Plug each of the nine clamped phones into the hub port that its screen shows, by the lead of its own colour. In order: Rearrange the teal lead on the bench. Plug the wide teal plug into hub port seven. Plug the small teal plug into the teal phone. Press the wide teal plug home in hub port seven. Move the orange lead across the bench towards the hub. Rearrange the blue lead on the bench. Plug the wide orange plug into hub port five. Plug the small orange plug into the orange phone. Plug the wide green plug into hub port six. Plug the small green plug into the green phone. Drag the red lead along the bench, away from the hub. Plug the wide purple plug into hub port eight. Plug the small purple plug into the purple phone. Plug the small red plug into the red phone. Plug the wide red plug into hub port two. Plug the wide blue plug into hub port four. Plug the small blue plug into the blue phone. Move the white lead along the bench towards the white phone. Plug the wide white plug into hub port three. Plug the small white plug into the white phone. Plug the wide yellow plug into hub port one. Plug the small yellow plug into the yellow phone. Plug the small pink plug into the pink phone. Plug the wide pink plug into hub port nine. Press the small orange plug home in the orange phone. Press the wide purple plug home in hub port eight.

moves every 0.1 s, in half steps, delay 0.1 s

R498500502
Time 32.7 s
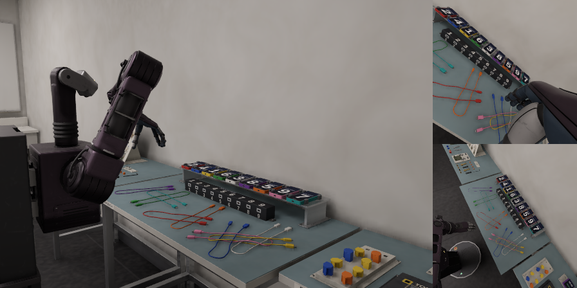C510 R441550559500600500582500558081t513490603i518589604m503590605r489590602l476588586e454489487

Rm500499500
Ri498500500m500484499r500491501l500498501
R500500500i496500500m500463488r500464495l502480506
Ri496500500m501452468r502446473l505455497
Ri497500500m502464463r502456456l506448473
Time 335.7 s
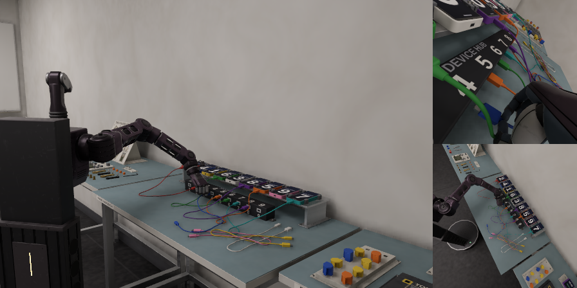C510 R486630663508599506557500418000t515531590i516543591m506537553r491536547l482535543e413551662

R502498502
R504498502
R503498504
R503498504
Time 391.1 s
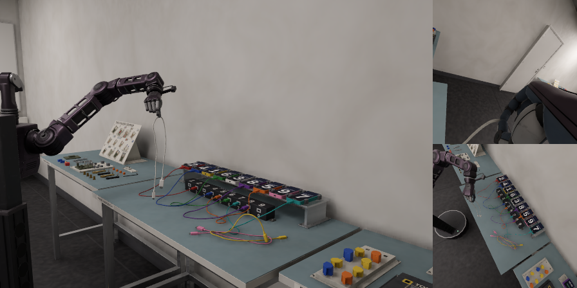C510 R444530603514596474500474403000t515533591i516543592m506537553r492536547l482535543e373509657

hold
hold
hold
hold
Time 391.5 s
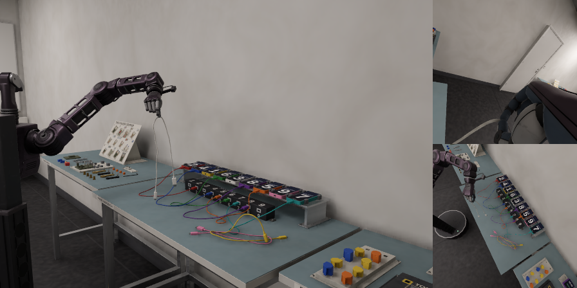C510 R444530603514596474500474403000t515533591i516543592m506537553r492536547l482535543e373509657

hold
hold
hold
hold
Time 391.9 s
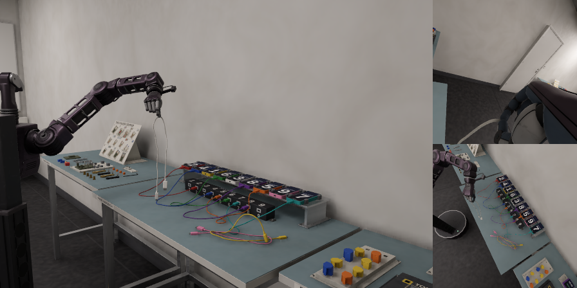C510 R444530603514596474500474403000t515533591i516543592m506537553r492536547l482535543e373509657

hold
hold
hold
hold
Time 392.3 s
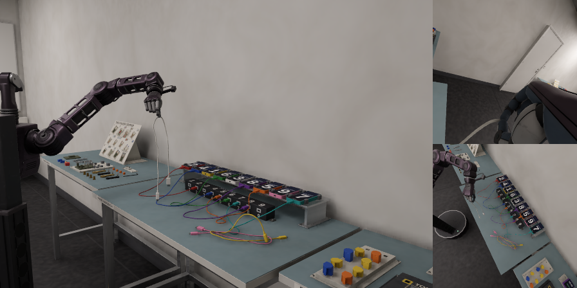C510 R444530603514596474500474403000t515533591i516543592m506537553r492536547l482535543e373509657

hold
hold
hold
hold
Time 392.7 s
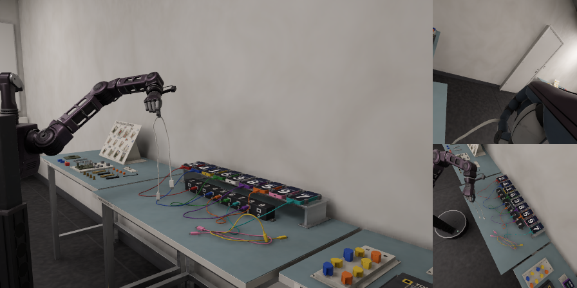C510 R444530603514596474500474403000t515533591i516543592m506537553r492536547l482535543e373509657

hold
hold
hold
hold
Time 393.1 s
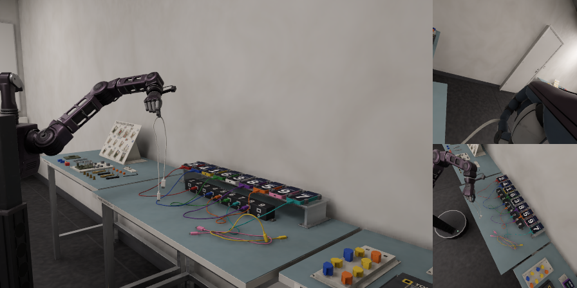C510 R444530603514596474500474403000t515533591i516543592m506537553r492536547l482535543e373509657

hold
R481504526501492504500
R463510552505484507500
R451514573507480509500
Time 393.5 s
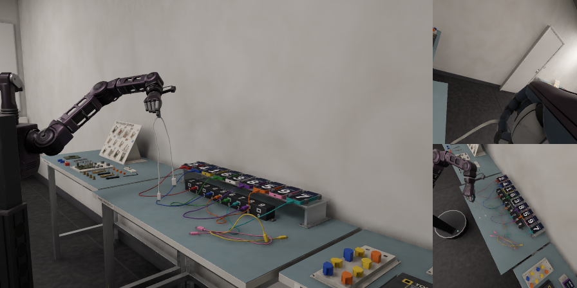C510 R442531606513596476504475403000t515533591i516543592m506537553r492536547l482535543e368507661

R446516582509478511500
R445518584509476511500
R446520582511476511500
R444520582511474511500
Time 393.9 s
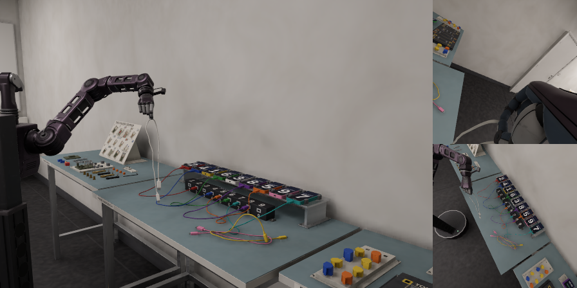C510 R431535624510598483522482404000t515533591i516543592m506537553r492536547l482535543e352504670

R444518582511474511500
R445518584511476509500
R445520584511476509500
R446524580511474509500
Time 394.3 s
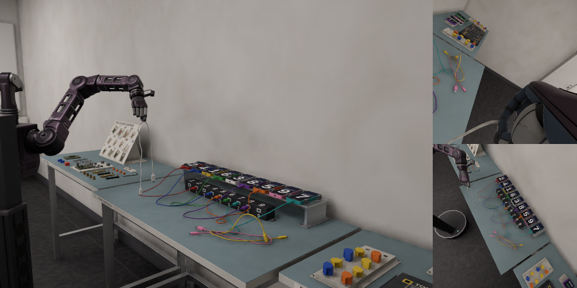C510 R419540642505600492540491409000t515533591i516543592m506537553r492536547l482535543e337502675

R451530573511476507500e443480487
R476546535509484505500e475472471
R500560496506490503500e508474467
R520556466504494502500e533476464
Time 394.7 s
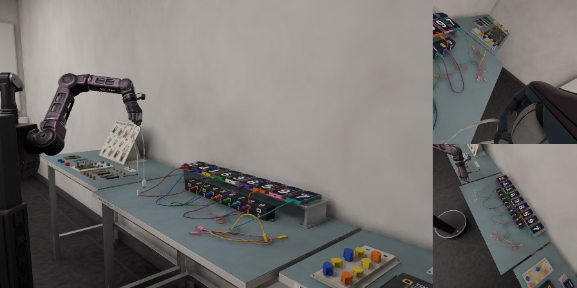C510 R411548653501600499554499416000t515533591i516543592m506537553r492536547l482535543e330498671

R530544453e542480467
R531532447
R529528447
R530528449
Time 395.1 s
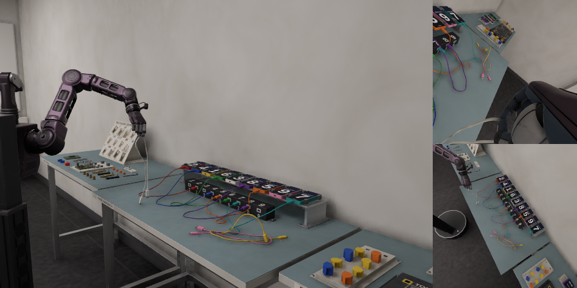C510 R418558644500600500556500417000t515533591i516543592m506537553r492536547l482535543e340495665

R530532451
R530534451
R528534451
R528536451
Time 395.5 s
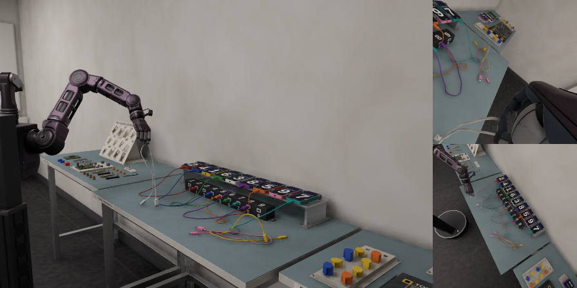C510 R425565633500600500555500417000t515533591i516543592m506537553r492536547l482535543e350496661

R528538453
R528540455
R525540457
R523542457
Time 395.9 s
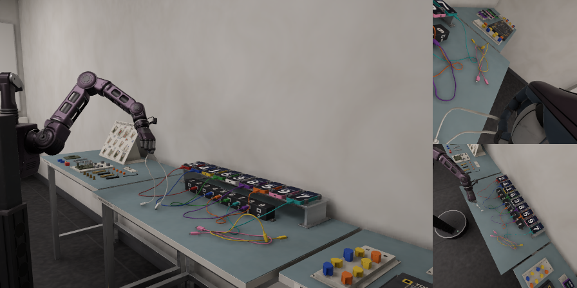C510 R432574623500600500555500417000t515533591i516543592m506537553r492536547l482535543e361499657

R523544459
R525546459
R525546459
R523546461
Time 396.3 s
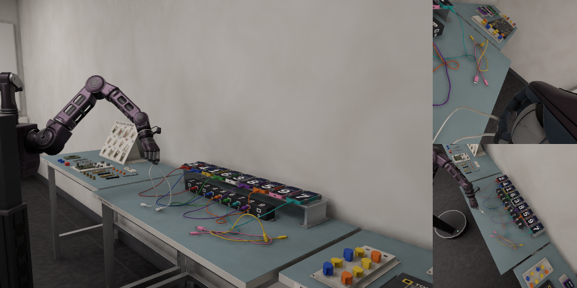C510 R438584614500600500555500417000t515533591i516543592m506537553r492536547l482535543e371504652

R523548462
R523550464
R521550464
R520552466
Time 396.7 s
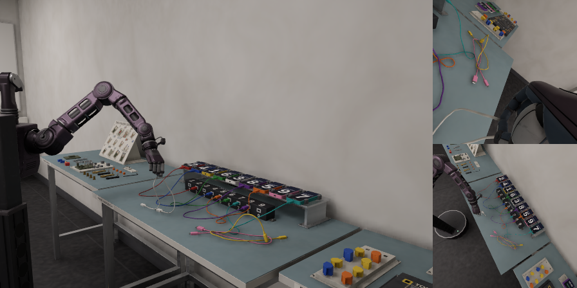C510 R443594606500600500555500417000t515533591i516543592m506537553r492536547l482535543e381511647

R520552466
R518554468
R518554468
R518556470
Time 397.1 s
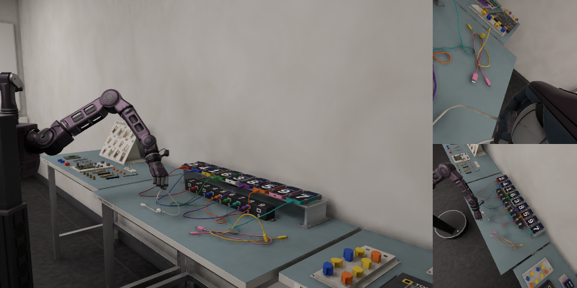C510 R448606599500600500555500417000t515533591i516543592m506537553r492536547l482535543e389520642

R518558472
R515558474
R515558476
R513560477
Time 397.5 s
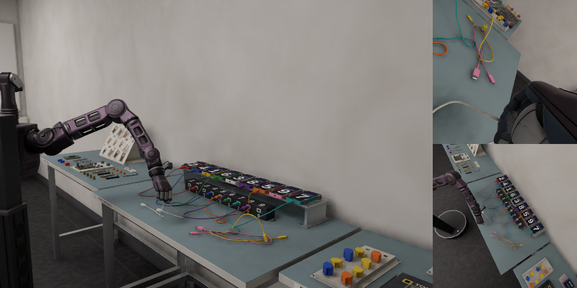C510 R452619593500600500555500417000t515533591i516543592m506537553r492536547l482535543e396531637

R511560479
R510556483
R508552487
R505542491
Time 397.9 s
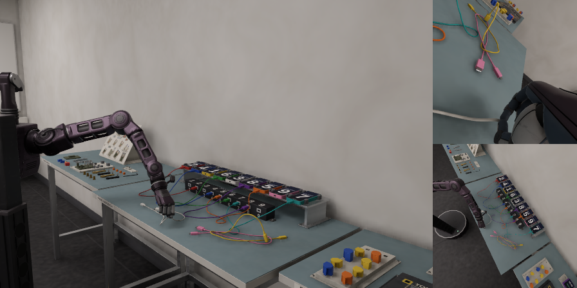C510 R455632588500600500555500417000t515533591i516544592m506537553r492536547l482535543e400543633

R503532492
R500516496
hold
hold
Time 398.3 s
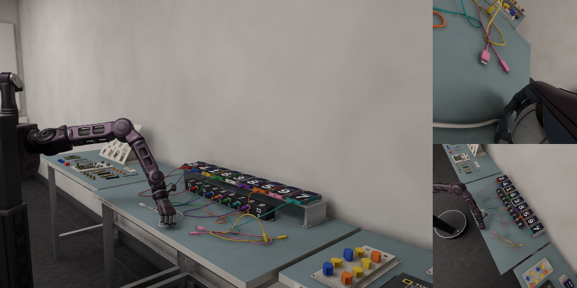C510 R456638587500600500555500417000t515533591i516544592m506537553r492536547l482535543e401547632

hold
hold
hold
R498498502
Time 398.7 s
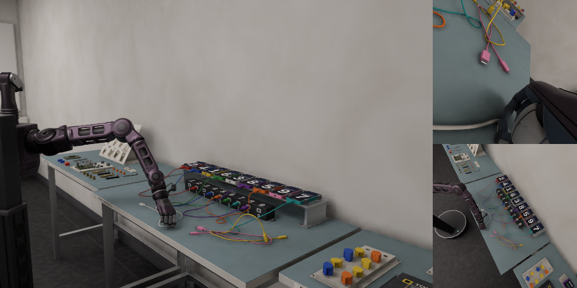C510 R456637587500600500555500417000t515533591i516544592m506537553r492536547l482535543e401547632

hold
R498498502
hold
hold
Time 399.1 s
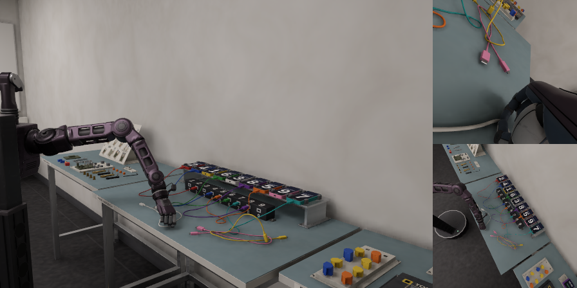C510 R456637587500600500555500417000t515533591i516544592m506537553r492536547l482535543e401547632

hold
hold
hold
hold
